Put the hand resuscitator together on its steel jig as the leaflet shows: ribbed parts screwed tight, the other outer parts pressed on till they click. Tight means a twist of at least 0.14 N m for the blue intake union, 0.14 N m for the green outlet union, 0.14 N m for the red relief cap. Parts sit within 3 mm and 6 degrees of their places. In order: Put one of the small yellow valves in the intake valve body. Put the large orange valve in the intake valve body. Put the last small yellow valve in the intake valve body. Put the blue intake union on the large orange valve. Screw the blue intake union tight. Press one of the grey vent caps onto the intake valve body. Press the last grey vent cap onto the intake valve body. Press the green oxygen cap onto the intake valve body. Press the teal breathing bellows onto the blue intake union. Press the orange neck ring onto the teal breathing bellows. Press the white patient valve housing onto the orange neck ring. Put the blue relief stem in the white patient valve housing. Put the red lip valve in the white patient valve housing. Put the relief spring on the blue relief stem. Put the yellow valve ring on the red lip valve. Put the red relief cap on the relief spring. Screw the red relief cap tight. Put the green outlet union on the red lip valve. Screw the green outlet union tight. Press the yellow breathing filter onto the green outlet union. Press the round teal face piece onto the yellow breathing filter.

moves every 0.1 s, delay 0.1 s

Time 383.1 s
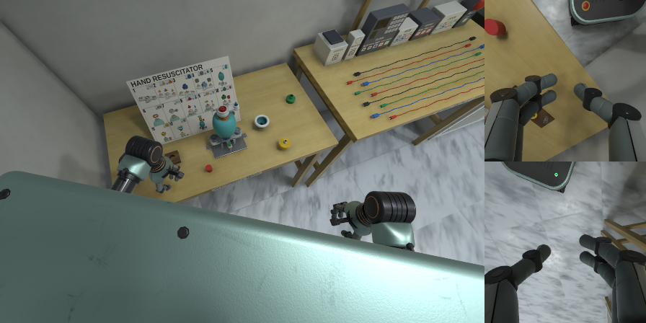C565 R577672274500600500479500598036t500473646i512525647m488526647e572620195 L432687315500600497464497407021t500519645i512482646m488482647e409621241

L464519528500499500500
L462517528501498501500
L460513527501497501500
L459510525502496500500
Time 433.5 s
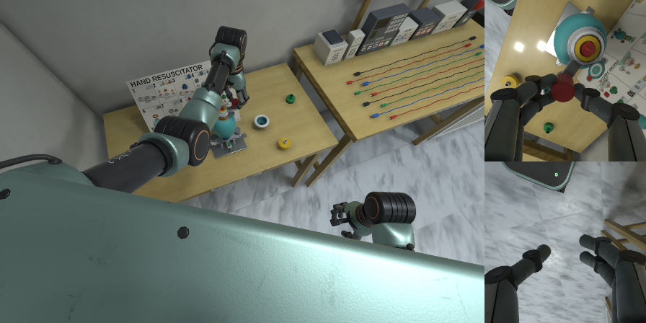C565 R577672274500600500479500598036t500473646i512525647m488526647e572620194 L492656382500600499424501565017t500517644i512482646m488483646e467599306

hold
L499499499500501500500
L499499499500506500500
L499499499501511500500
L500499499501509500500
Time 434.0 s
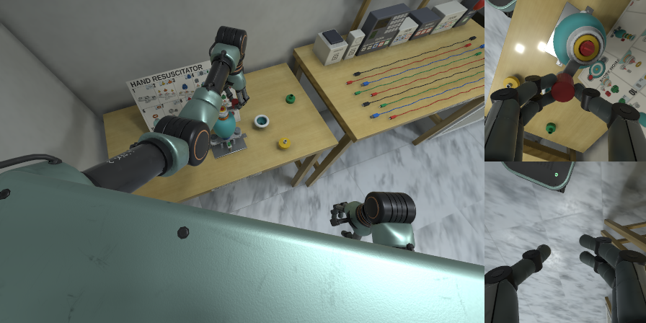C565 R577672274500600500479500598036t500473646i512525647m488526647e572620195 L492656382500600499427501569017t500517644i512482646m488483646e467599307

hold
hold
R506505502499492500500t500504500i500497500m500496500 Lt500480491i500518493m500517493
R513512506499485501500t500505499i500496499m500497499 L499498499t500493497i500506498m500506498
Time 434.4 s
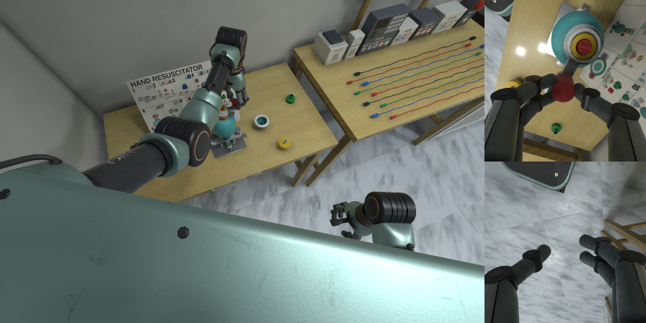C565 R577673274500600500478500597035t500473646i512525647m488526647e572620195 L492656382500600500431500572017t500517644i512482646m488483646e467600306

R518515508499482501500t500503500i500497500m500497500 Lt500501500i500499500m500499500
R520514507499481501500t500501500i500499500 Lt500502500i500498500m500498500
R521513506498481501500 L499497499t500502500i500497500m500497500
R524512507498481501500 L499495499t500503500i500496500m500496500
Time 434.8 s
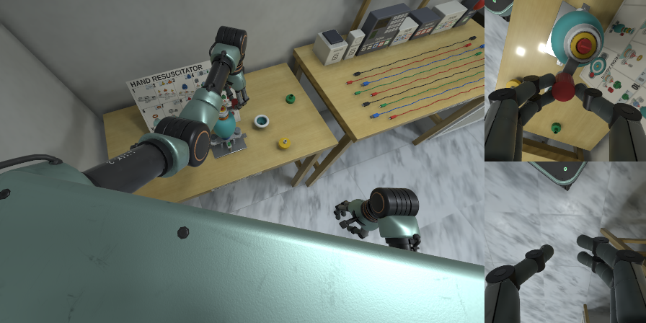C565 R585679277499600497452502588029t500477646i512522647m488523647e580620198 L492656382500600500431500573022t500520645i512480647m488481646e467600306

R526511507499482501500 L499489500t500507500i500493500m500493500
R528510507500482501500 L498481500i500495500
R532509507500481501500 L494473497500499500500
R535507507499481501500 L488471492499498499500t500502500
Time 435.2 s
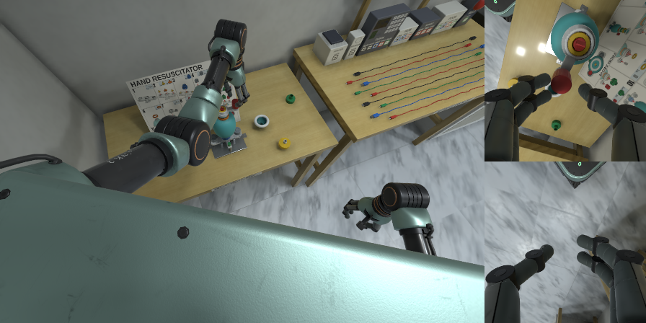C565 R597684280498600495430502572029t500477646i512522647m488522647e590618203 L491650382500600500431500573035t500526645i512474647m488475646e467599306

R538505507500482501500 L477484484499497498500
R540503508501482501500 L468501478499496498500
R544500507501482501500 L463516472499495499500
R547497507501482501500 L464523470500496499500
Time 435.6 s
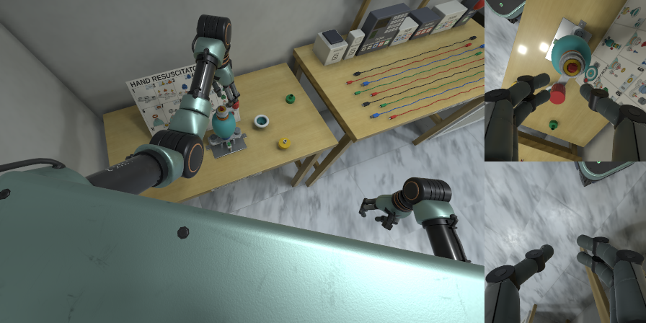C565 R613687284497600494413501550029t500477646i512522647m488522647e600614209 L481646375503600500428502569036t500527645i512473647m488474646e462606302

R551494507502482500500 L466527469500497500500
R553491506503483499500 L467528467500497500500
R550488505503485499500 L469525465500497500500
R545487504503488499500 L469522463500498501500
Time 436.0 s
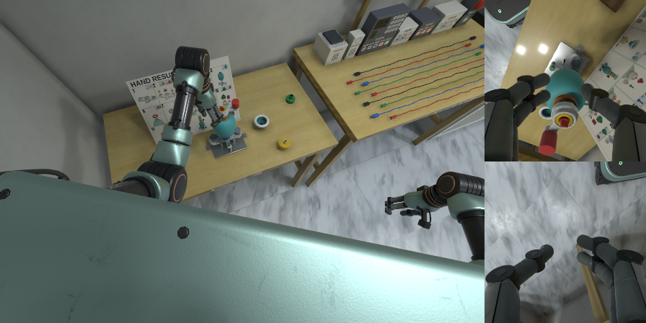C565 R635684287498600496404499527029t500477646i512522647m488522647e611607215 L468657362503600500424502565036t500527645i512473647m488474646e451618288

R539486503503490499500 L469520460
R531488501503492499500 L470518458500501501500
R517492500 L473514457501501501500
R505496500501498499500 L474511455500502502500
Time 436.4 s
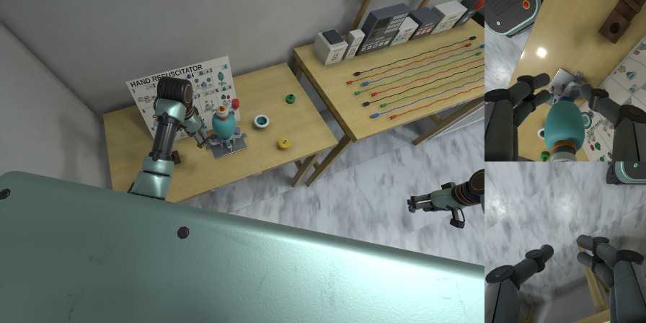C565 R651680288499600500401499514029t500477646i512522647m488522647e618600219 L455666345502600501424501565036t500527645i512473647m488474646e440625271

L476507453500503502500
R498499499500500499500 L478504452500504501500
R499499499 L481502449500504501500
R499499499 L484500449499505500500
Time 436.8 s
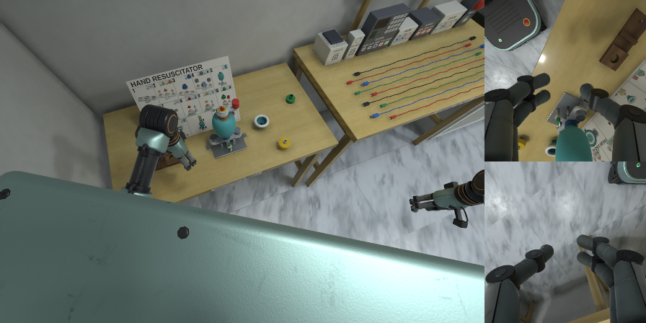C565 R652679289500600500401500513029t500477646i512522647m488522647e618600219 L446668326500600502427498568036t500527645i512473647m488474646e427627252

L488500450499506500500
L491501454499507500500
L494507465498505499500
L496512477498503499500
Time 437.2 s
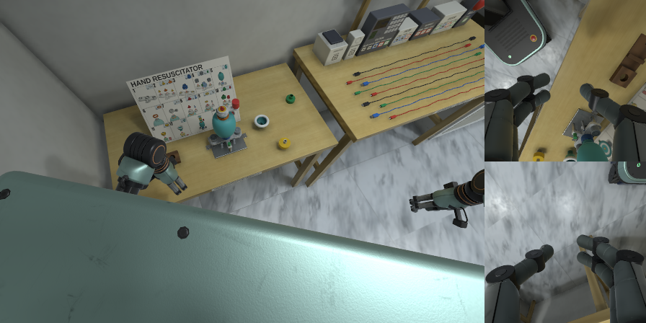C565 R652679289500600500401500513029t500477646i512522647m488522647e618600220 L442669306499600501433499575036t500527645i512473647m488474646e416622233

L498509489
L499503496500501500500
hold
hold
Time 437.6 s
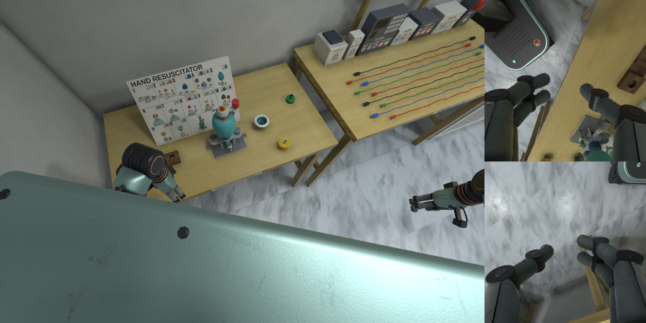C565 R652679289500600500401500513029t500477646i512522647m488522647e618600219 L441672302500600500435500576036t500527645i512473647m488474646e414620227

hold
hold
R499498499
R498498499
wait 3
B500499501
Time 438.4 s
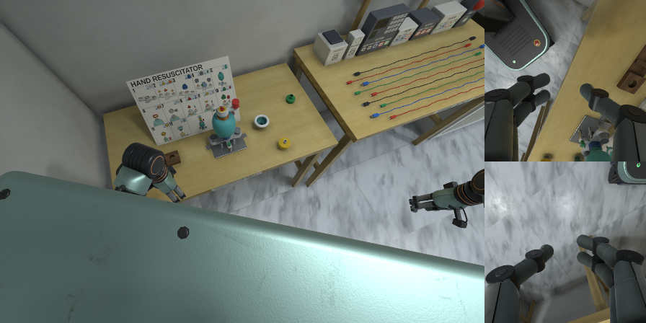C565 R651679289500600500401500513029t500477646i512522647m488522647e618600219 L441672302500600500435500576036t500527645i512473647m488474646e414620228

B499496506
B499491513
B498486520
B497481526
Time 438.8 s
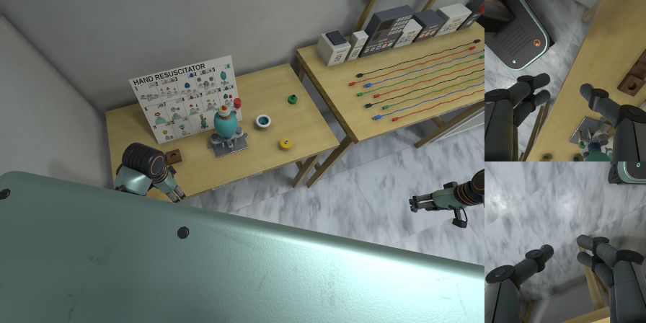C565 R652679289500600500401500513029t500477646i512522647m488522647e619600218 L442672302500600500435500576036t500527645i512473647m488474646e414620228

B497476532
R501499498 B497471539
B496467544
B496463550
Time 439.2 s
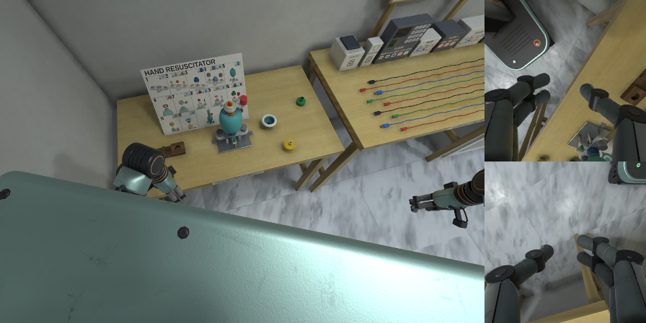C565 R652679289500600500401500513029t500477646i512522647m488522647e617600218 L441672302500600500435500576036t500527645i512473647m488474646e413620230

B496460555
B496456561
B495452566
B495449569
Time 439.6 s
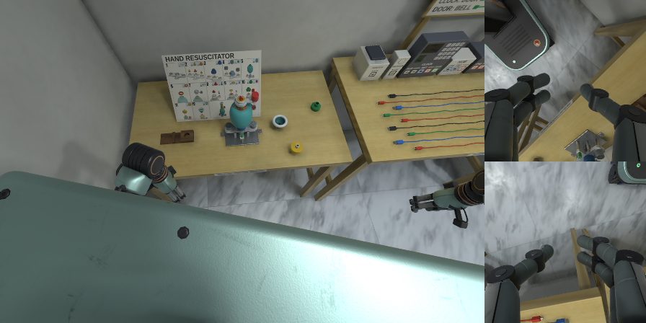C565 R652679289500600500401500513029t500477646i512522647m488522647e617600217 L441672302500600500435500576036t500527645i512473647m488474646e412620230

B495446574
B495443578
L500500500 B495441582
B495441581
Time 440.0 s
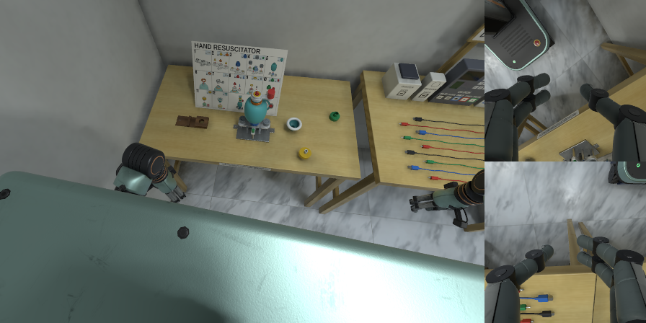C565 R652679289500600500401500513029t500477646i512522647m488522647e616600217 L441672302500600500435500576036t500527645i512473647m488474646e412620231

B495438585
B495438585
B496437587
B496437585
